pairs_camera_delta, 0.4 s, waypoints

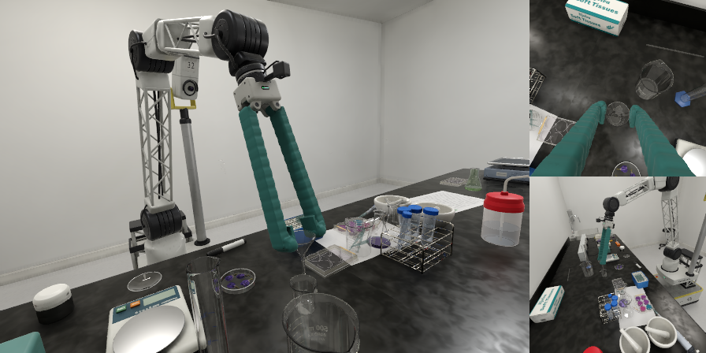R 67 108 474, 29 95 -8, -77 18 -61, 55. Camera 372, -8 -98 -20

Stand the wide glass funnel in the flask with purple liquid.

position x=+108 y=-67 z=+90 rotation rx=-2.3 ry=-20.9 rz=-3.6 grip=-5
